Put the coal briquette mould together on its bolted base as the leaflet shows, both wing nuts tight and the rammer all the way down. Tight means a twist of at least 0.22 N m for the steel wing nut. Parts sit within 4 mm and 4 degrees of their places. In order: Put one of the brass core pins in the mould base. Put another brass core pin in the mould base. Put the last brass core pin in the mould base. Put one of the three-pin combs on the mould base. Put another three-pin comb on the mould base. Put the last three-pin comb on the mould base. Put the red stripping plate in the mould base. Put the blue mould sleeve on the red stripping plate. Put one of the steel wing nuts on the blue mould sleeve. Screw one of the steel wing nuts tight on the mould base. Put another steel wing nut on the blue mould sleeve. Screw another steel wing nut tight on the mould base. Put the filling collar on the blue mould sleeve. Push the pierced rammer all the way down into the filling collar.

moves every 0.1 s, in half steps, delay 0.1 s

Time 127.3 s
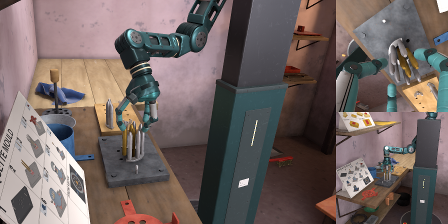C522 R488594455497600503427496568064t500482652i545526652m455526652e524537512

R500476500
R500486500
hold
R500500500
hold
B499500500
B491500500
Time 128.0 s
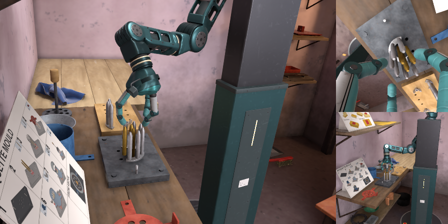C522 R488591455497600503427496568064t500482652i545526652m455526652e524536512

B476500500
B460500500
B450500500
B448500500
B453500500
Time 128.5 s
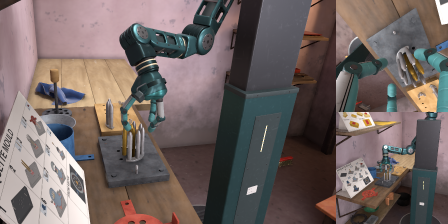C522 R496591440498600503427497568064t500482652i545526652m455526652e533536494

B464500499
B481500499
hold
hold
R497498506499500499500
